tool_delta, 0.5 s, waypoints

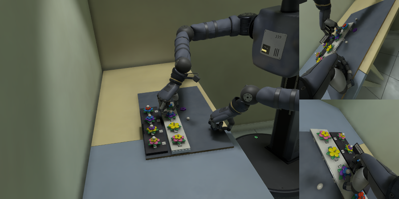R 33 614 958, 0 100 0, -81 0 -58, 16, tips 17 25 106, 17 69 108, 7 43 74, -10 40 64, -22 40 58. L 238 657 852, 0 100 0, 91 0 -41, 3, tips 18 -33 106, 19 -58 108, 6 -43 70, -10 -40 62, -21 -39 57. Camera 667, -5 49 87, 100 9 0

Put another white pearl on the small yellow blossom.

R497487484500500498501t500500500i500500500m500500500r500500502l501499502 L476477483500500494497t500497499i500504498m500499496r500499497l500499497
